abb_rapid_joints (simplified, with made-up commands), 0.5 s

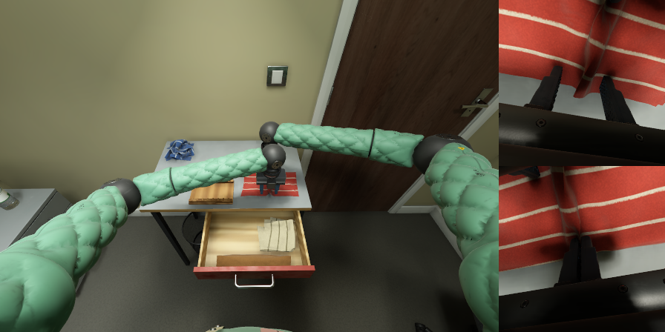R joints 71 32 -93 94 78 -81 -117, 760 -84 824, -11 0 -99, 1 100 0, 2. L joints 54 20 -77 101 54 -95 76, 666 -84 816, 3 0 -100, 0 -100 0, 50. Torso joints 756. Base. Head 0 46. Camera 146 -2 1515, 69 0 -72, 0 -100 0
T_ROB_R: MoveAbsJ [71.3,32.4,-92.9,93.5,78.0,-81.0,-117.2], v10, fine, tool0;
T_ROB_R: g_MoveTo 2.1;
T_ROB_L: MoveAbsJ [53.8,20.0,-77.0,101.2,54.2,-94.7,75.7], v10, fine, tool0;
T_ROB_L: g_MoveTo 49.7;
Set_torso [756.0];
Set_base [0.0,0.0,0.0];
Set_head [0.0,45.9];

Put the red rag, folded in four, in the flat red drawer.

T_ROB_R: MoveAbsJ [71.2,32.3,-92.9,93.4,78.1,-81.0,-117.3], v10, fine, tool0;
T_ROB_R: g_MoveTo 0.0;
T_ROB_L: MoveAbsJ [53.5,19.9,-77.1,100.7,53.9,-94.3,75.4], v10, fine, tool0;
